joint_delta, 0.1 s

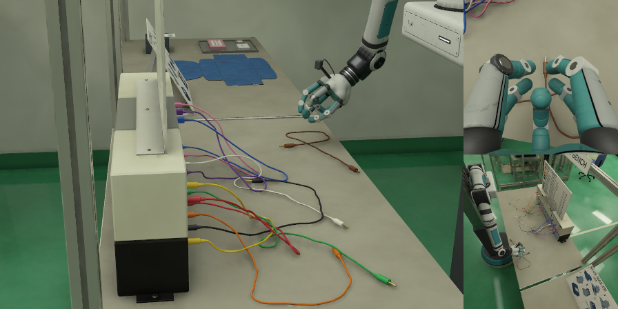R joints 88 80 75 65 56 -6, 268 -533 102, 74 12 -66, -43 -66 -61, 28, tips 0 -25 147, 23 -7 147, 12 16 147, 13 -17 93, -19 -6 146. Torso joints 970. Base. Camera 742 1409 716, -12 -93 -35, -99 12 0

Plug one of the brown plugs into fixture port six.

R500499503502499498500t500500500i500500500m500500500r500500500l499500499 B505489501
